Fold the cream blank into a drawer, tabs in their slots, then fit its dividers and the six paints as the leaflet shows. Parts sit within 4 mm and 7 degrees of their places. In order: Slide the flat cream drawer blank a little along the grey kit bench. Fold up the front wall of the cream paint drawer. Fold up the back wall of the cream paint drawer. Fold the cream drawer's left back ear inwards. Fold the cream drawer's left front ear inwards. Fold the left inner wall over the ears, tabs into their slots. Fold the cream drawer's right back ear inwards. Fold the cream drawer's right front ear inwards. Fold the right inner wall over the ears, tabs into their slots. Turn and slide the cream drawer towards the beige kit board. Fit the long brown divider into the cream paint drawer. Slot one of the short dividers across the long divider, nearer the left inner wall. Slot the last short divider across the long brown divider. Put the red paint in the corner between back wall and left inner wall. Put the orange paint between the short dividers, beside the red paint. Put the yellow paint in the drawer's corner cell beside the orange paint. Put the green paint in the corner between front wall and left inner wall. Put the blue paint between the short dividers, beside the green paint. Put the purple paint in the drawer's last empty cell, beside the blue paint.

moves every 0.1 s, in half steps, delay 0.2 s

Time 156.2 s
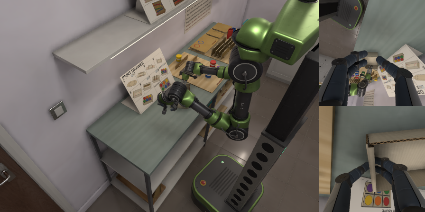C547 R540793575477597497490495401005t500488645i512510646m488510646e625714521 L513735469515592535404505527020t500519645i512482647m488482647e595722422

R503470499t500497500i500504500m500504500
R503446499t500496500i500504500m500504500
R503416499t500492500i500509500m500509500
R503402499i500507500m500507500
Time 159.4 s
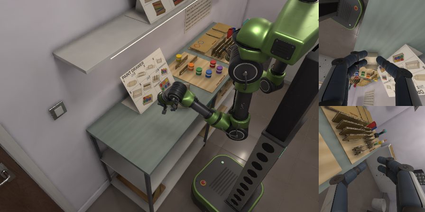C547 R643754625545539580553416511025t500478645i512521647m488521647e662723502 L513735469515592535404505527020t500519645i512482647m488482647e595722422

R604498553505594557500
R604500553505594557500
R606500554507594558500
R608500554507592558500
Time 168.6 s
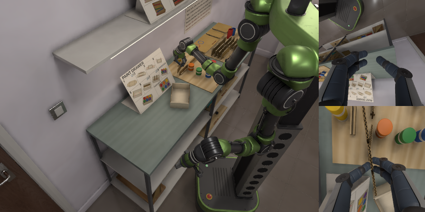C547 R540770607519596519591490460000t500491644i512507646m488507646e605733526 L530747388488593536410505456020t500519645i512482647m488482647e622734409

R494502353500478500500
R494500353498478499500
R494500353498478499500
R495500356498478499500
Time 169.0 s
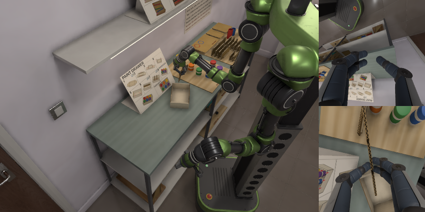C547 R539770584517596521595490471000t500491644i512507646m488507646e613735517 L530747388488593536410505456020t500519645i512482647m488482647e622734409

R495502356497478501500
R495508362497480501500
R497522392497486501500
R499536432498490499500
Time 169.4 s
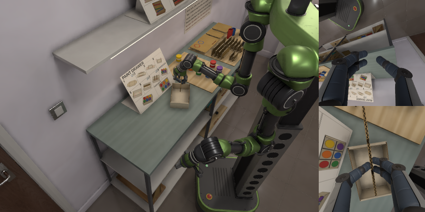C547 R537770556514596523598489485000t500491644i512507646m488507646e626735510 L530747388488593536410505456020t500519645i512482647m488482647e622734409

R500534470
hold
R501506498499500502500
hold
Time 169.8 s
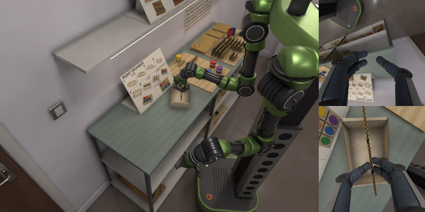C547 R537775545513596523599489491000t500491644i512507646m488507646e630734510 L530747388488592536410505456020t500519645i512482647m488482647e622734409

hold
R497500501497508501500
R493504502496514501500
R492512504496514501500
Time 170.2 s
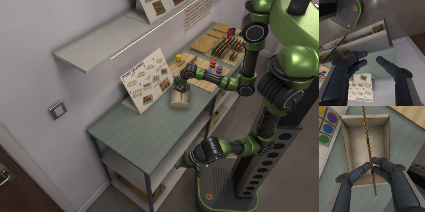C547 R537776544512597523599490491000t500491644i512507646m488507646e630734510 L530747388488592536410505456020t500519645i512482647m488482647e622734409

R495520502
R500526500
R503528499
R504530499
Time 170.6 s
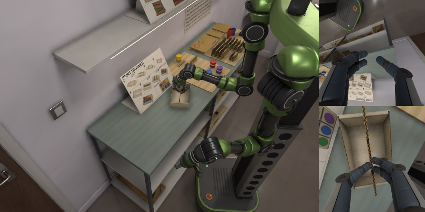C547 R535778545514597520598490485000t500491644i512507646m488507646e628734510 L530747388488592536410505456020t500519645i512482647m488482647e622734409

R504532499
R503534499
R503534499
R503538499
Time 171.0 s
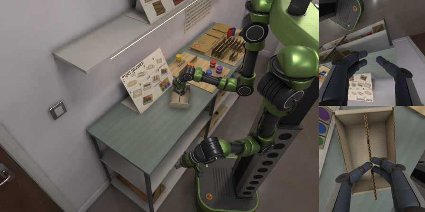C547 R536783545513597520598490484000t500491644i512507646m488507646e629734510 L530747388488592536410505456020t500519645i512482647m488482647e622734409

R504544499t500511495i500487494m500488495
R502530501
R502520501
hold
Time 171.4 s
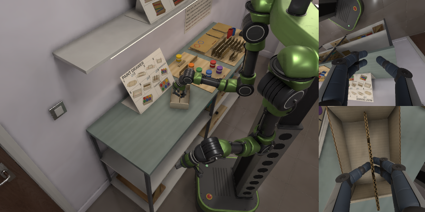C547 R536788545513597520598490484000t500491644i512508646m488508646e629734510 L530747388488592536410505456020t500519645i512482647m488482647e622734409

hold
hold
hold
R501504498t500508497i500491496m500490496
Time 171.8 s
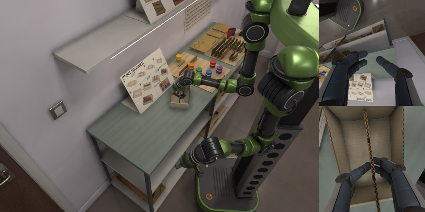C547 R536790545513597520598490484000t500491644i512507646m488508646e629734510 L531747388488592536410505456020t500519645i512482647m488482647e622734409

R501498496500500500500t500503499i500497499m500497499
R501496496t500499500i500501500m500501500
R501496496t500498500i500502500m500502500
R501494498t500497500i500503500m500503500
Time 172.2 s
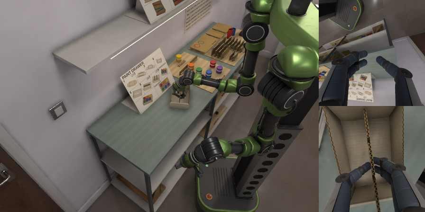C547 R536790544513597520598490484001t500491644i512508646m488508646e629734510 L530747388488592536410505456020t500519645i512482647m488482647e622734409

R502492501t500496500i500504500m500504500
R503486510491498501500t500492501i500508500m500508500
R504482518482496504500t500494501
R504478525475494504500
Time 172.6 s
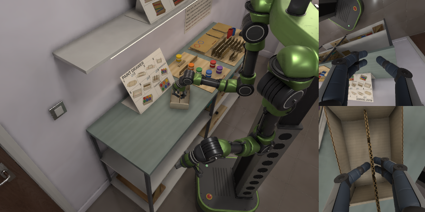C547 R535789544513597520598490484006t500488644i512511647m488511646e629734510 L530747388488592536410505456020t500519645i512482647m488482647e622734409

R503478527475494504500t500498501
R503480522478496503500
R502484518482496502500
R503490510
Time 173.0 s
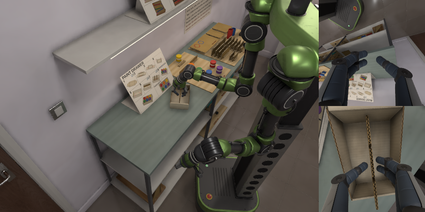C547 R536786547511599509599490488018t500482645i512518647m488518646e627734509 L530747388488592536410505456020t500519645i512482647m488482647e622734409

hold
hold
hold
hold
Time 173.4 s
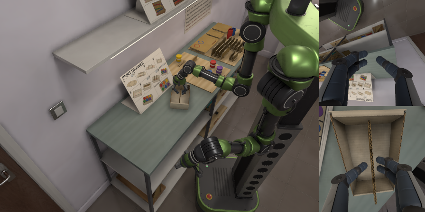C547 R536784549510599501599490491020t500481646i512518647m488518646e625735510 L530747388488592536410505456020t500519645i512482647m488482647e622734409

hold
R504502501
hold
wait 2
Rt500504500i500496500m500496500
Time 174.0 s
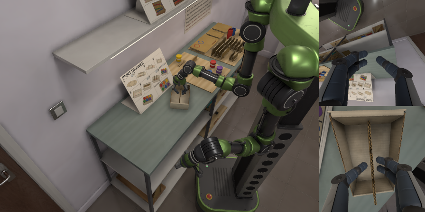C547 R536785550510599501599490491020t500481646i512518647m488518646e625735509 L530747388488592536410505456020t500519645i512482647m488482647e622734409

Rt500505500i500495500m500495500
Rt500505500i500495500
Rt500505500i500495500m500495500
Rt500505500i500495500m500495500
Rt500505500i500495500m500495500
Rt500505500i500495500m500495500
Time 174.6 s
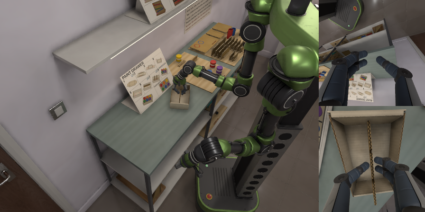C547 R536785550510599501599490491008t500487646i512512647m488513647e625735509 L530747388488592536410505456020t500519645i512482647m488482647e622734409

Rt500503500i500495500m500495500
Rt500503499i500498499m500498499
Rt500508496i500494497m500494497
Rt500514493i500490495m500491495
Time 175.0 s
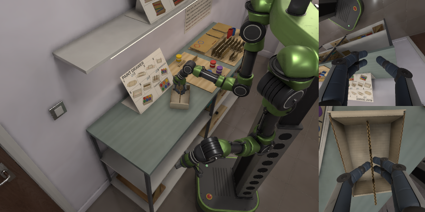C547 R536785550510599501599490491002t500490646i512509648m488509647e625735509 L530747388488592536410505456020t500519645i512482647m488482647e622734409

Rt500515492i500488495m500489495
Rt500515493i500488495m500489495
Rt500514493
hold
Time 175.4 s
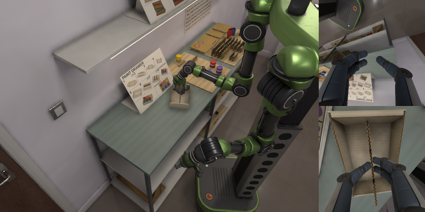C547 R536785550510599501599490491000t500492645i512508647m488508646e625735509 L530747388488592536410505456020t500519645i512482647m488482647e622734409

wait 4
R503494499
R503488499
R503482499
R503478499
R501474498511500500500
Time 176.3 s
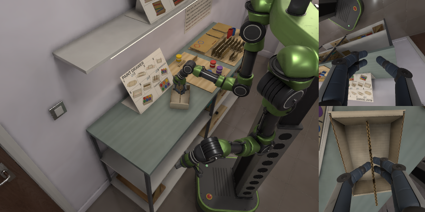C547 R536784549510599501599490491000t500492645i512508647m488508646e625735509 L530747388488592536410505456020t500519645i512482647m488482647e622734409

R501472496522502497500
R502472494531502496500
R503472492533502497500
R502476494529500498500
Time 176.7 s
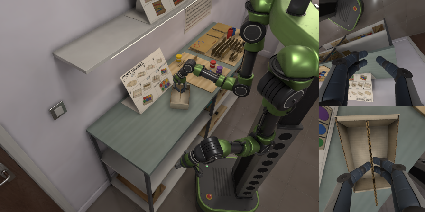C547 R536780549511599506599490490000t500492645i512508647m488508646e626735509 L530747388488592536410505456020t500519645i512482647m488482647e622734409

R502482494522500497500
R501490498
R501494498507500498500
hold
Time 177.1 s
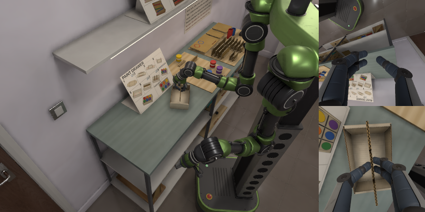C547 R536776549513596524599490488000t500492645i512508647m488508646e628734510 L530747388488592536410505456020t500519645i512482647m488482647e622734409

hold
hold
R503504497497502501500
R503510497496504501500
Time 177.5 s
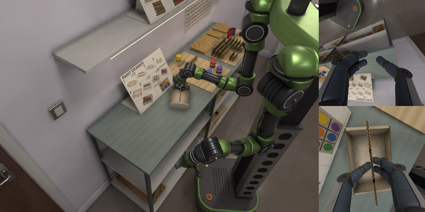C547 R536775549513595527599490487000t500492645i512508647m488508646e628734510 L530747388488592536410505456020t500519645i512482647m488482647e622734409

R503518497496504501500
R503520499
R503516503t500513494i500487494m500488495
R502510505
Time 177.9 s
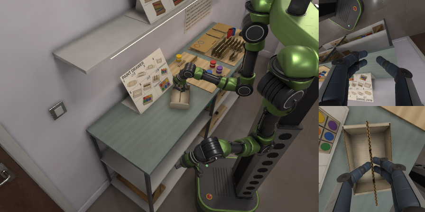C547 R536777548514596524598490486000t500492645i512508647m488508646e628734510 L530747388488592536410505456020t500519645i512482647m488482647e622734409

R502512505
R504518501502500501500
R503526497504500499500
R502532494509500499500
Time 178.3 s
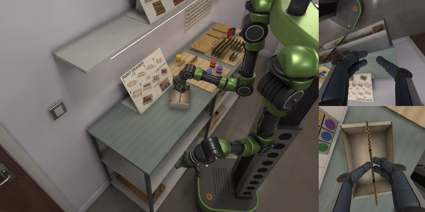C547 R536780549514596524598490486000t500492645i512508647m488508646e629734510 L530747388488592536410505456020t500519645i512482647m488482647e622734409

R500536494
R501536496
R503534499
R502530501
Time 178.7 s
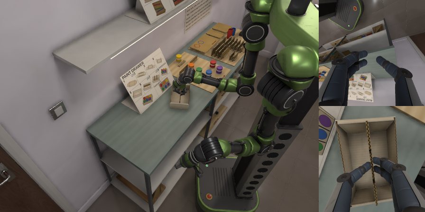C547 R536786548514595528598489485000t500492645i512508646m488508646e629734510 L530747388488592536410505456020t500519645i512482647m488482647e622734409

R502524501
R500518500
hold
hold
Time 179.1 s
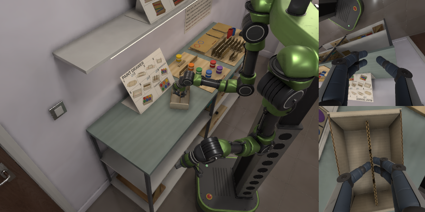C547 R536791548514595528598489485000t500492645i512508646m488508646e630734510 L530747388488592536410505456020t500519645i512482647m488482647e622734409

hold
R503504499t500510496i500491496m500491496
Rt500503499i500497499m500497499
Rt500499500i500501500m500501500
R503498499t500498500i500502500m500502500
R503478499t500497500i500503500m500503500
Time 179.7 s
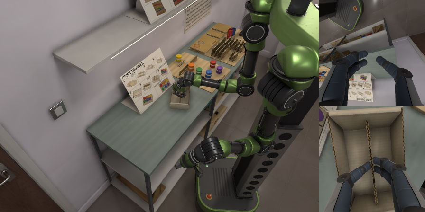C547 R536791548514595528598490485001t500491645i512509647m488509646e630734510 L530747388488592536410505456020t500519645i512482647m488482647e622734409

R503450503t500496500i500504500m500504500
R502416518502504501500t500488500i500510500m500510500
R505398538503508499500t500490500
R510416578505516498500
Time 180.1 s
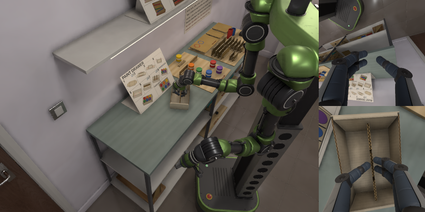C547 R536785549514595528598490485011t500486645i512514647m488514647e630734510 L530747388488592536410505456020t500519645i512482647m488482647e622734409

R515452616505522498500
R516484642508526496500i500502500
R516496653508528496500
R518498656508528496500
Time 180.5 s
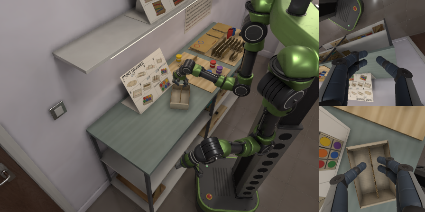C547 R538774562518594529596489476025t500478645i512520647m488520647e625735510 L530747388488592536410505456020t500519645i512482647m488482647e622734409

R518498656508528496500
R518500654510528497500
R518500654510528495500
R518506654510528495500
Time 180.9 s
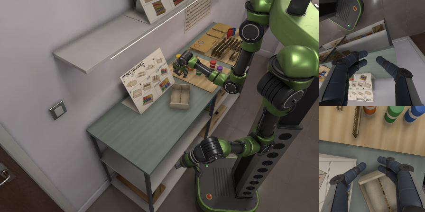C547 R540774589524593528591489460025t500478645i512521647m488521647e614735516 L530747388488592536410505456020t500519645i512482647m488482647e622734409

R515514644510528497500
R513536605507520498500
R507550558
R504544518
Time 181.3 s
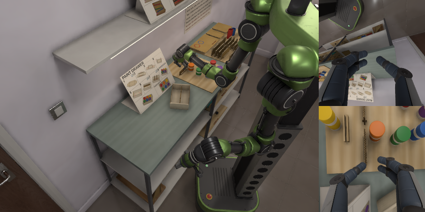C547 R543775615531591528582489444025t500478645i512521647m488521647e602733527 L530747388488592536410505456020t500519645i512482647m488482647e622734409

hold
R501506496502500501500
hold
hold
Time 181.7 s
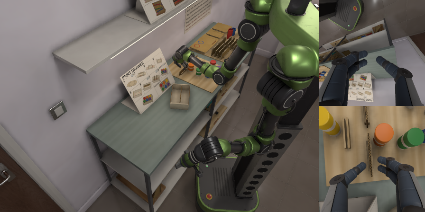C547 R543782619532590528581489442025t500478645i512521647m488521647e600732531 L530747388488592536410505456020t500519645i512482647m488482647e622734409

hold
R502498501
hold
hold
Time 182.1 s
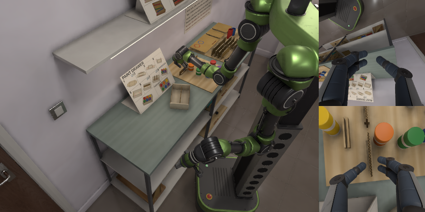C547 R543782619532590529581489442025t500478645i512521647m488521647e600732531 L530747388488593536410505456020t500519645i512482647m488482647e622734409

hold
R501512498t500505500i500495500m500495500
R500528500
R501542498i500495500m500495500
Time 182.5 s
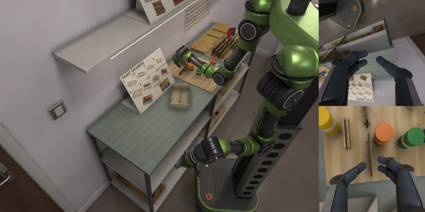C547 R543782619532590529581489442025t500478645i512521647m488521647e600732531 L530747388488593536410505456020t500519645i512482647m488482647e622734409

R500544500t500505500i500495500m500495500
R503532499t500505500i500495500m500495500
Ri500495500m500495500
Rt500505500i500495500m500495500
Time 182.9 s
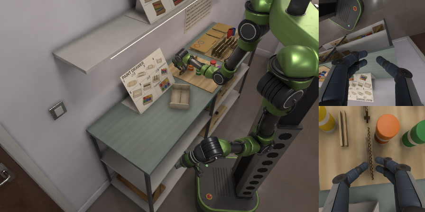C547 R543789619533590529581489442013t500484645i512515647m488515647e600731531 L530747388488593536410505456020t500519645i512482647m488482647e622734409

Rt500505500i500495500m500495500
Rt500505500i500495500m500495500
R501496498t500501500i500494500m500495500
R501484498t500503498i500497498m500497498
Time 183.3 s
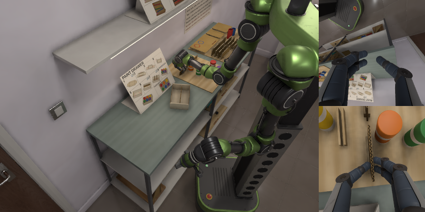C547 R543790619532590529581489442003t500489646i512510647m488509647e600731532 L530747388488593536410505456020t500519645i512482647m488482647e622734409

R501464498t500509495i500493496m500494496
R501424496500498500500t500515493i500491495m500491495
R502394490500492500500t500515493i500490495m500490495
R501400462500474500500
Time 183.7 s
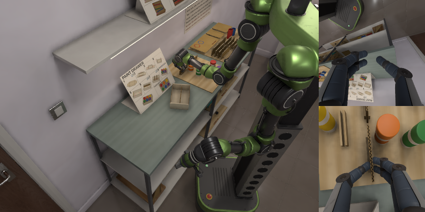C547 R543787619532590529581489442001t500490645i512508646m488508646e600732531 L530747388488593536410505456020t500519645i512482647m488482647e622734409

R502432430500452500500
R505468406500436500500
R504486397500428500500t500513494
R504494397500426500500
